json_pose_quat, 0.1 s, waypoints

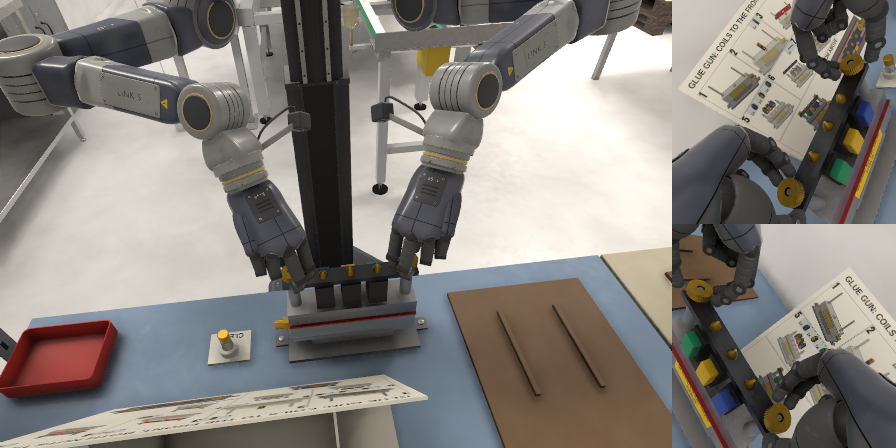R 530 -87 1033, 0 0 -100, 89 45 0, 30, tips 15 24 124, 24 69 125, 7 70 126, -10 39 63, -21 39 58. L 531 87 1032, -1 1 -100, -82 57 1, 30, tips 15 -24 124, 24 -69 125, 6 -69 125, -10 -40 65, -22 -39 59. Base. Camera 920 -44 1483, -72 5 -69, 11 99 -4
{"right": {"position": [0.530, -0.087, 1.033], "rotation": [0.001, -0.523, -0.853, 0.001], "gripper": 0.030, "thumb": [0.015, 0.024, 0.124], "index": [0.024, 0.069, 0.125], "middle": [0.007, 0.070, 0.126], "ring": [-0.010, 0.039, 0.063], "little": [-0.021, 0.039, 0.058]}, "left": {"position": [0.531, 0.087, 1.032], "rotation": [0.001, 0.465, -0.885, -0.007], "gripper": 0.030, "thumb": [0.015, -0.024, 0.124], "index": [0.024, -0.069, 0.125], "middle": [0.006, -0.069, 0.125], "ring": [-0.010, -0.040, 0.065], "little": [-0.022, -0.039, 0.059]}, "base": [0.000, 0.000, 0.000]}

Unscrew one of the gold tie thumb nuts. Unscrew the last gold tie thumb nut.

{"right": {"position": [0.531, -0.087, 1.032], "rotation": [0.002, -0.698, -0.716, 0.001], "ring": [-0.010, 0.039, 0.065], "little": [-0.021, 0.039, 0.059]}, "left": {"position": [0.532, 0.087, 1.032], "rotation": [0.001, 0.255, -0.967, -0.001], "index": [0.024, -0.068, 0.125], "ring": [-0.010, -0.041, 0.065], "little": [-0.021, -0.039, 0.059]}}
